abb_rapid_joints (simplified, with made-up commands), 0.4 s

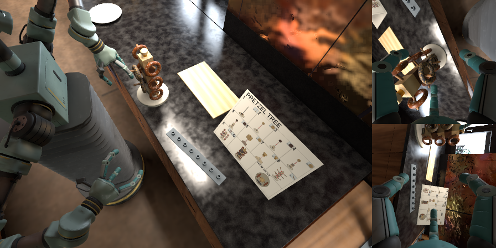R joints 103 124 -102 124 -49 60 126, 297 -395 1166, 63 71 -30, 56 -16 81, 112, tips 0 -64 147, 56 32 147, -56 31 147. L joints 143 18 -114 134 -92 63 -75, 355 30 1190, 32 -12 -94, -92 -28 -28, 112, tips 0 64 146, 55 -32 147, -55 -31 147. Torso joints 447. Base. Camera 434 -685 1888, 16 47 -87, 95 -30 1
T_ROB_R: MoveAbsJ [103.4,123.8,-101.6,124.5,-48.8,59.9,125.8], v10, fine, tool0;
T_ROB_R: g_MoveTo 112.0;
T_ROB_R: Set_thumb [0.0,-64.1,147.2];
T_ROB_R: Set_index [55.6,31.7,146.8];
T_ROB_R: Set_middle [-55.7,31.4,147.2];
T_ROB_L: MoveAbsJ [142.5,18.3,-114.1,134.0,-92.3,63.0,-75.0], v10, fine, tool0;
T_ROB_L: g_MoveTo 112.1;
T_ROB_L: Set_thumb [0.0,64.5,146.4];
T_ROB_L: Set_index [55.5,-31.7,147.1];
T_ROB_L: Set_middle [-55.4,-31.4,147.1];
Set_torso [446.5];
Set_base [0.0,0.0,0.0];

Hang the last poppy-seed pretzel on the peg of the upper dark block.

T_ROB_R: MoveAbsJ [103.4,123.8,-101.7,124.4,-48.8,60.0,125.7], v10, fine, tool0;
T_ROB_R: g_MoveTo 111.9;
T_ROB_R: Set_thumb [0.0,-63.8,147.2];
T_ROB_R: Set_index [56.5,31.3,146.7];
T_ROB_R: Set_middle [-56.3,31.5,147.1];
T_ROB_L: MoveAbsJ [135.3,25.7,-102.1,125.6,-83.7,53.9,-79.2], v300, fine, tool0;
T_ROB_L: g_MoveTo 112.7;
T_ROB_L: Set_thumb [0.0,64.4,146.4];
T_ROB_L: Set_index [56.3,-31.7,147.0];
T_ROB_L: Set_middle [-56.3,-31.4,147.0];
Set_base [0.1,0.0,0.0];
